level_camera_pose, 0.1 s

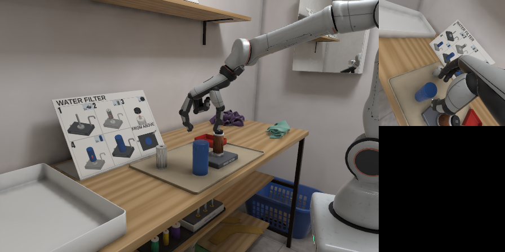R 52 242 940, 1 100 1, -98 1 17, 71, tips 22 20 177, 34 112 178, 9 113 177, -14 60 85, -31 57 78. Base. Camera 1240, 0 25 97, 100 -2 0
R513560485501600501402501517071t500500500i500500500m500500500r500500500l500500500 B500500500

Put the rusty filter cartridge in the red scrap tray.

R519559494501600500402501517073t500499500i499501500r500497506l501499506
